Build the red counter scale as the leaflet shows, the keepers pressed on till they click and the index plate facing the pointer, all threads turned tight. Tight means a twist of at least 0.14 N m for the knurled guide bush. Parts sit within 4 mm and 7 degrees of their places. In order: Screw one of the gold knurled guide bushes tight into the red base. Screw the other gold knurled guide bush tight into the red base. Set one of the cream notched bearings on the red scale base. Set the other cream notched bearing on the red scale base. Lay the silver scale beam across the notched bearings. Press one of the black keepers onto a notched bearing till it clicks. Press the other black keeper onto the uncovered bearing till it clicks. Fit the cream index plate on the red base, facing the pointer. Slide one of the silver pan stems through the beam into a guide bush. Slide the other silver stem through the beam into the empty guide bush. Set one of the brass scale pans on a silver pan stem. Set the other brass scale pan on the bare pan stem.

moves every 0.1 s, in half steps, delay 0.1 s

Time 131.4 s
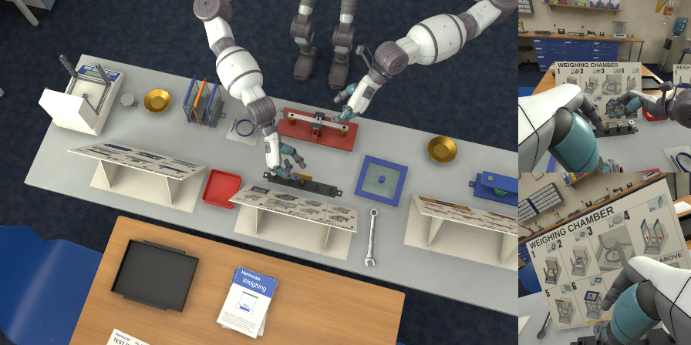C569 R513951419576557470457511411009t521537653i523579655m509554592e437914564 L545918463441580506513502599034t521480653i522405655m509446592e681887542

L520470502498442523500
L518472503497440522500
L516470502495442521500
L513472502493446520500e480520486
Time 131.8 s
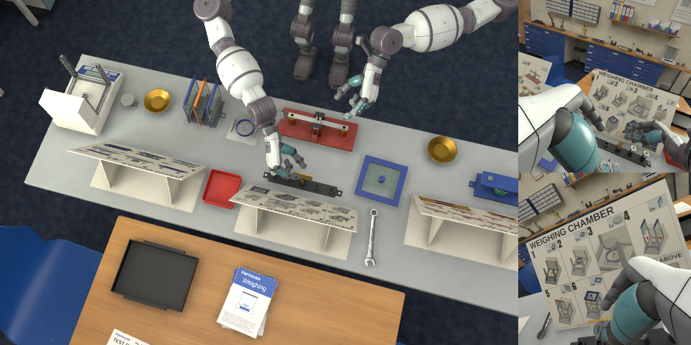C569 R513951419576557470456511411009t521537653i523579655m509554592e437914565 L549910462431568477469501595034t521480653i522405655m509446592e684891545

L510476503493450517500e473520479
L509480501494462513500e473516479
L504488501494474508500
L501496498498486503500
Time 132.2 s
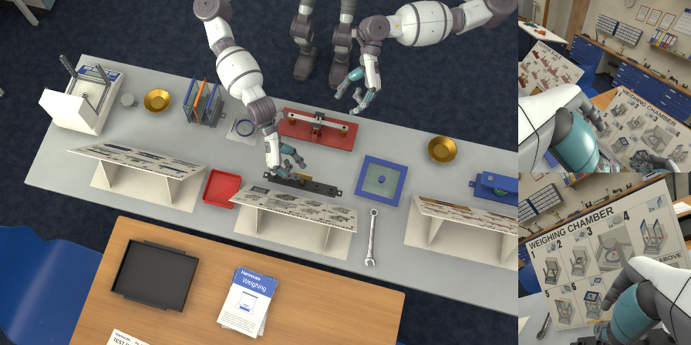C569 R513952419576557470456511411009t521537653i523579655m509554592e437914565 L552904461434558452441500581034t521480653i522405655m509446592e680894542

hold
hold
hold
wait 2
R501512498
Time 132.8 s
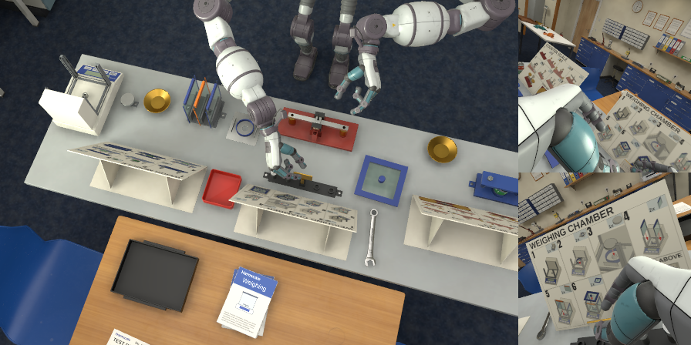C569 R513951419576557470456511411009t521537653i523579655m509554592e437914565 L552904461436557449438500578034t521480653i522405655m509446592e678896541

R501524498t501505499i501495499m500500499
R501530498t500501500i500499500m500500501
R498526499t500503499i500497499m500500501
R500516500t500508498i501492498m500500498
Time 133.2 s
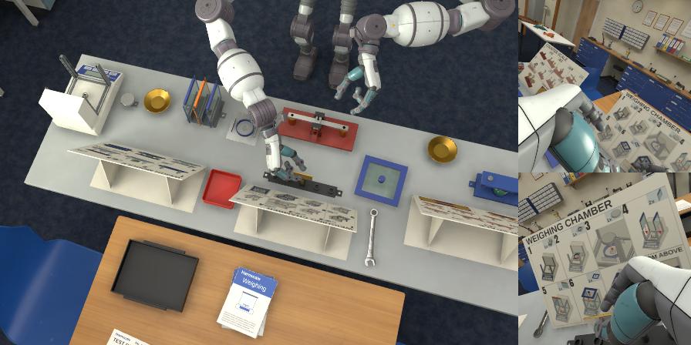C569 R513956419576557470456511411005t522540653i524577655m509554593e438916565 L552904461436557449438500578034t521480653i522405655m509446592e678896541

Rt500499500i500501500m500501500
R500500500t500504499i500496499m500500498
Rt501508498i501492498m500500496 L502500501
Rt500497501i500503501m500500501
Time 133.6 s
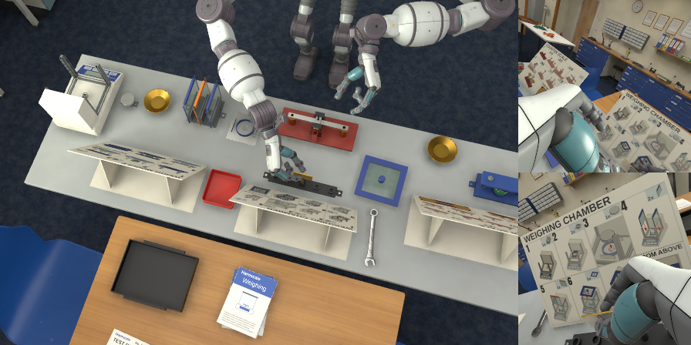C569 R513958419576557470456511411000t522543652i524573653m509554591e439917565 L552904461436557449438500578034t521480653i522405655m509446592e678896541

Rt499497502i499503502 L500500500
Rt499496502
Rt500504499i500496499m500500498
Rt500501500i500499500m500500501
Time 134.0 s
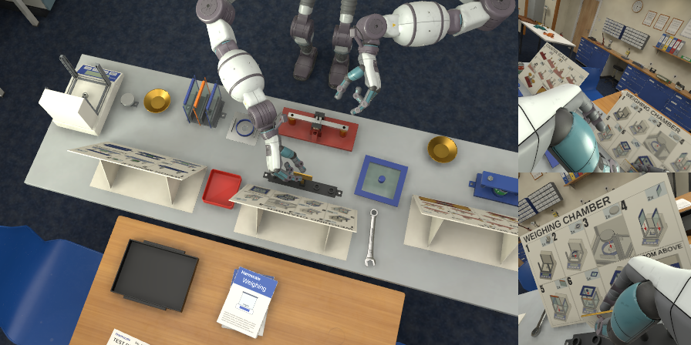C569 R513958419576557470456511411002t521542653i524574655m509554593e439917565 L552904461436557449438500578034t521480653i522405655m509446592e678896541

Rt500503500i500497500m500500501
Ri500498501
Rt500503500i500496500
Rt500503500i501495500
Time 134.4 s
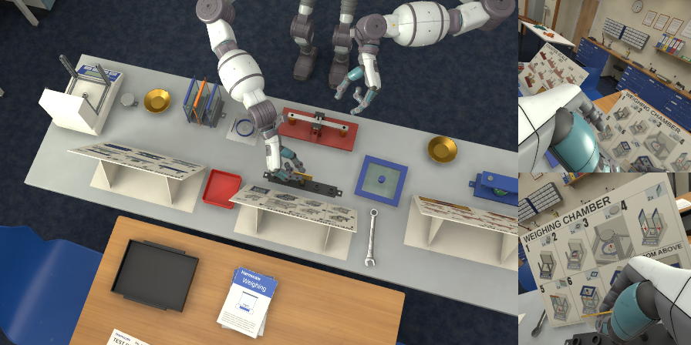C569 R513958419576557470456511411000t521545653i524571655m509554593e439917565 L552904461436557449438500578034t521480653i522405655m509446592e678896541

Rt500503500i501495500
Rt500499500i500499500
Rt500503499i500496498m500500499
Rt501508498i501493497m500499496
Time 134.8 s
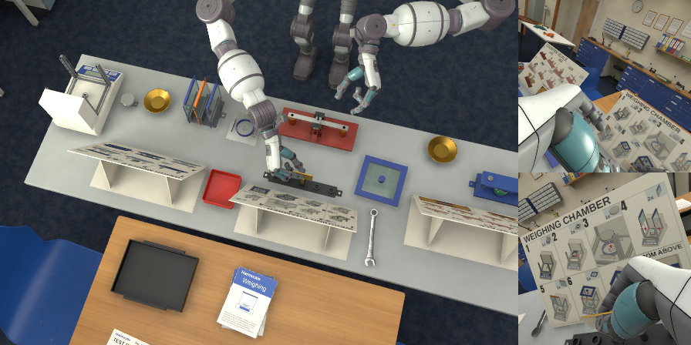C569 R513958419576557470456511411000t521546653i525568655m509554593e439917565 L552904461436557449438500578034t521480653i522405655m509446592e678896541

Rt501510497i502491497
Rm500500496
Rt501509497i502490497m500500496
Rm500500496
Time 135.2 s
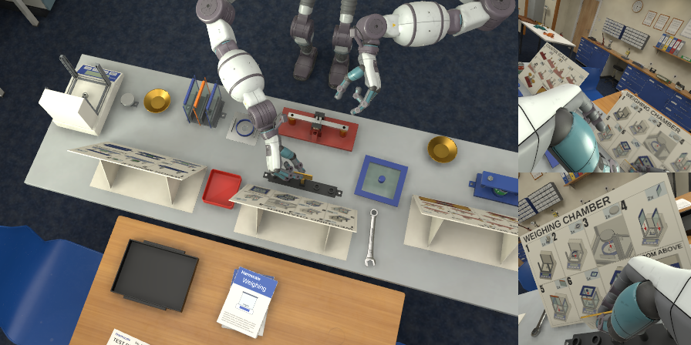C569 R513958419576557470456511411000t522548653i525567655m509554588e439917565 L552904461436557449438500578034t521480653i522405655m509446592e678896541

Rm500500496
Rt501509497m500500496
R500496500
R500480500m500500496
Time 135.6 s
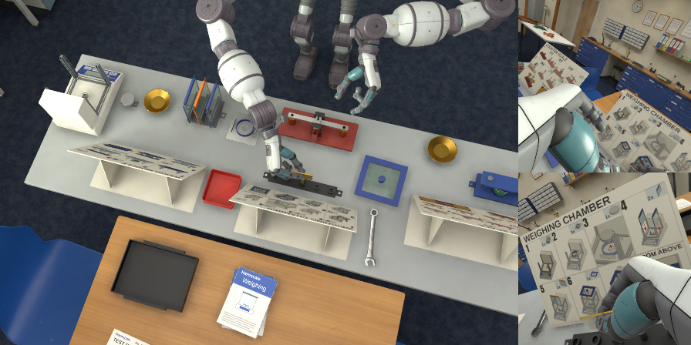C569 R513958419576557470456511411000t522548653i526567655m509554583e439917565 L552904461436557449438500578034t521480653i522405655m509446592e678896541

R499462504
R506450526e470484511
R514448552m500502498e457490526
R522452582e448504542
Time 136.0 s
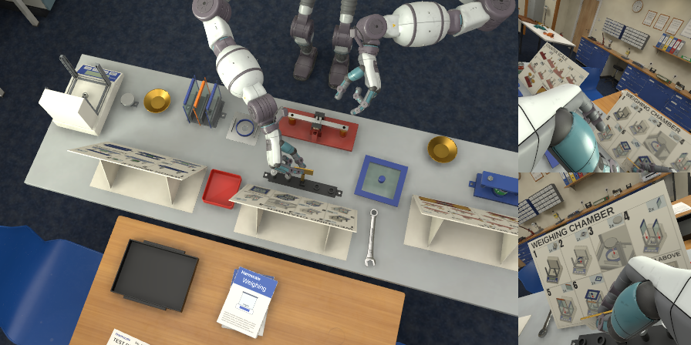C569 R514950423576558469456510411000t522548653i526567655m509554580e436915566 L552904461436557449438500578034t521480653i522405655m509446592e678896541

R529458604e443514553
R534464615e445520557
R534460615e453516552
R533464609501498498500e459512547
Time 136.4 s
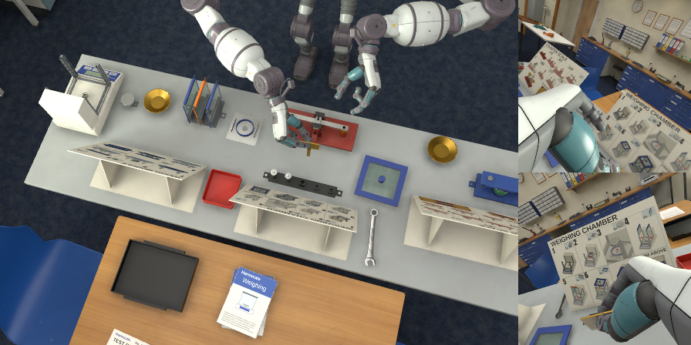C569 R520940445576558469456510411000t522548653i526567655m509556579e424918576 L552904461436557449438500578034t521480653i522405655m509446592e678896541

R530470595e468508538
R521496564e481510526
R510514531e491510516
R505520511
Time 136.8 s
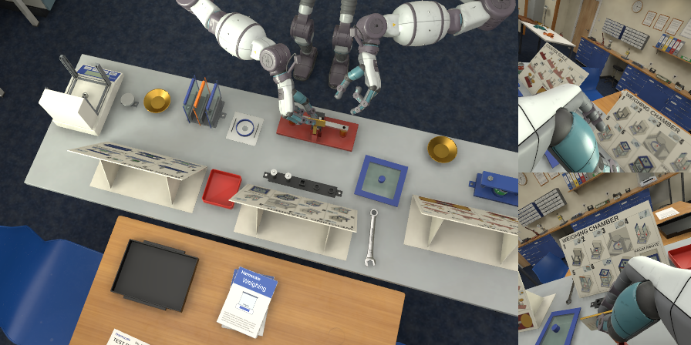C569 R525936462576557469456510411000t522548653i526567655m509556579e418920585 L552904461436557449438500578034t521480653i522405655m509446592e678895541

hold
hold
Rt503509497
hold
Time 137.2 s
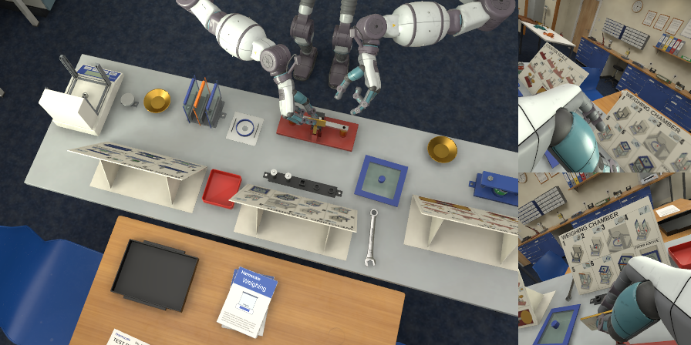C569 R526938463576557470456511411000t522548653i526567655m509556579e417922586 L552904461436557449438500578034t521480653i522405655m509446592e678896541

R499502502501506498500
R500504503502514497500
R503506502501512498500
R502506501500506500500
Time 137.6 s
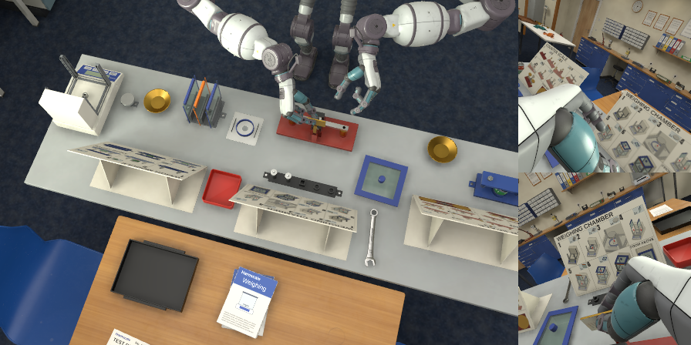C569 R526938463575557466451512414000t522548653i526567655m509556579e418924586 L552904461436557449438500578034t521480653i522405655m509446592e678896541

R499510502
R497510500
R500500500
hold
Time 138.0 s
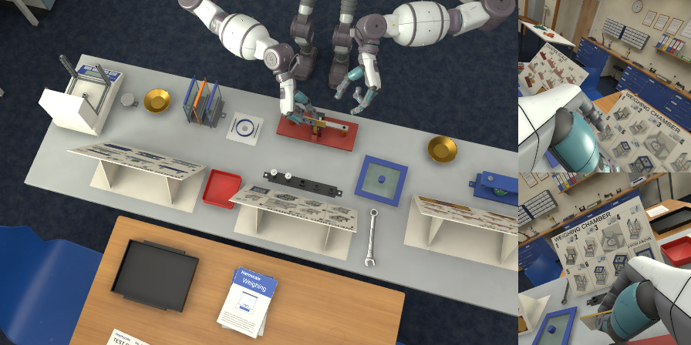C569 R525939463575556465450512414000t523548653i526567655m509556579e419926586 L552904461436557449438500578034t521480653i522405655m509446592e678896541

hold
R498500499
hold
hold
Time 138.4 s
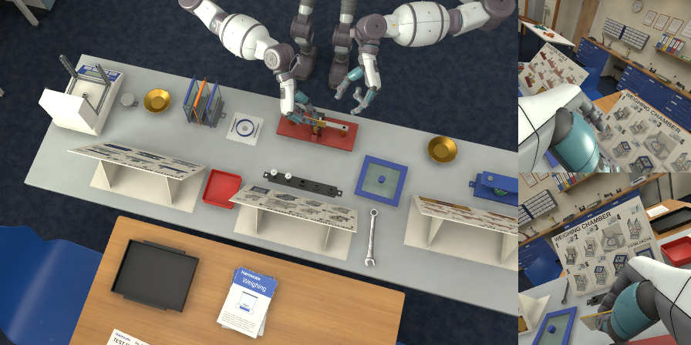C569 R526939463574557465450512414000t522548653i526567655m509556579e419925586 L552904461436557449438500578034t521480653i522405655m509446592e678896541

hold
R500496500
R500494500
R500494500
hold
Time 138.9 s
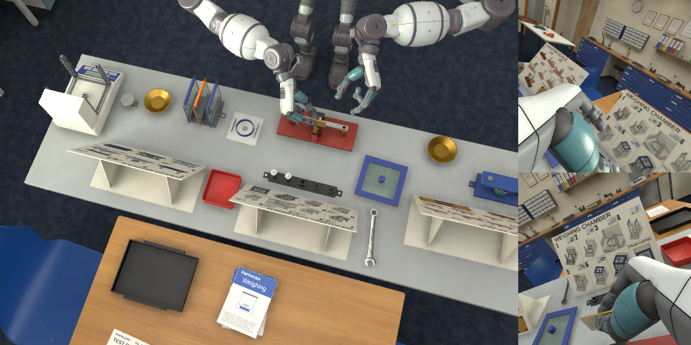C569 R526939463574557465450512414000t522548653i526567655m509556579e419925586 L552904461436557449438500578034t521480653i522405655m509446592e678896541

hold
hold
R500500500498500499500
R498502499494498501500
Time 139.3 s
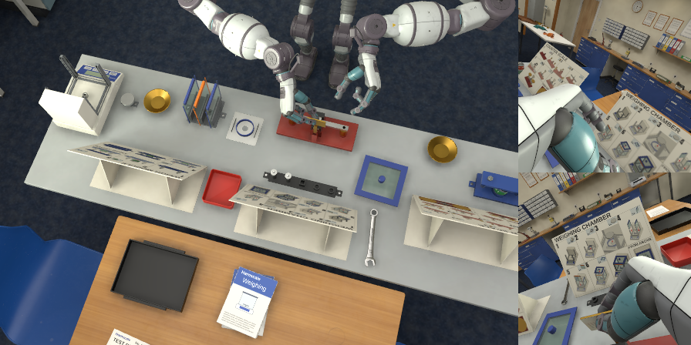C569 R526938463574557465450512414000t522548653i526567655m509556579e419925586 L552904461436557449438500578034t521480653i522405655m509446592e678896541

R498506499494496501500
R500508500
R500510500
R500512500
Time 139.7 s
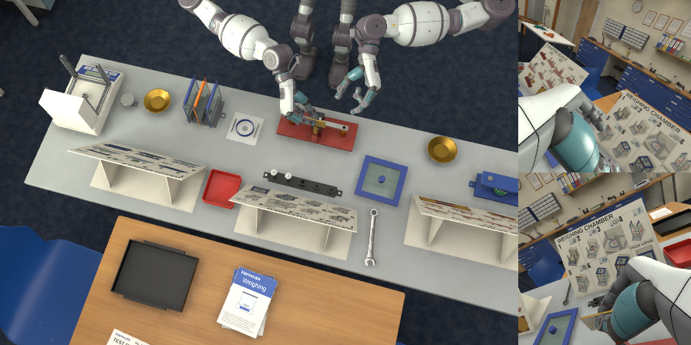C569 R525939463575556464452510413000t522548653i526567655m509556579e419926587 L552904461436557449438500578034t521480653i522405655m509446592e678896541

R500512500
R502512501
R502510501
R500510500
